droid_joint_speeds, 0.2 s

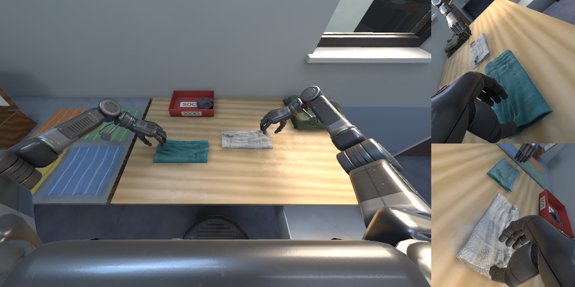R joints 58 35 -49 50 97 -85 -87, 541 -276 878, 0 5 -100, 0 100 5, 45, tips 15 17 124, 21 77 125, 4 77 125, -12 78 122, -28 79 109. L joints 60 55 -71 76 115 -69 -82, 464 283 878, 0 -6 -100, 0 100 -6, 42, tips 15 -18 125, 21 -75 126, 4 -76 125, -13 -76 121, -28 -78 110. Torso joints 348. Base. Head 0 54. Camera 71 0 1430, 58 0 -81, 0 -100 0

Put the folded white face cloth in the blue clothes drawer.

[0.00, 0.00, 0.00, 0.00, 0.00, 0.00, 0.00, 0.53, 0.000, 0.000, 0.000, 0.000, 0.000, 0.000, 0.000, 0.000, 0.000, 0.000, 0.000, 0.000, 0.000, 0.000, 0.000, 0.00, -0.02, 0.00, -0.03, 0.00, 0.00, -0.02, 0.56, 0.000, 0.000, 0.000, 0.000, 0.000, 0.000, 0.000, 0.000, 0.000, 0.000, 0.000, 0.000, 0.000, 0.000, 0.000, 0.000, 0.000, 0.000, 0.00, 0.00, 0.00]
